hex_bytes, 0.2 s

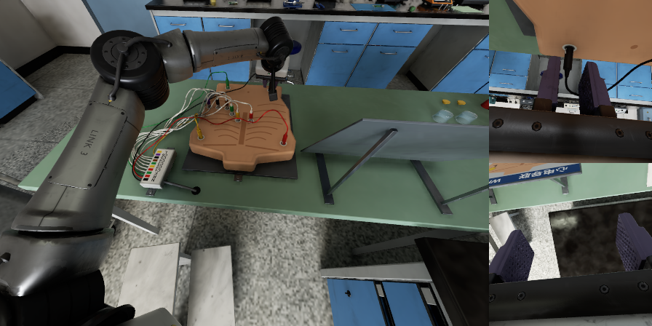R 565 30 65, 2 91 42, 100 0 -6, 94. L 93 316 567, 10 86 50, -98 -1 21, 24. Camera 429, 0 83 56, 100 0 0

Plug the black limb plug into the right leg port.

80080080080080080000082D84357D800800800930
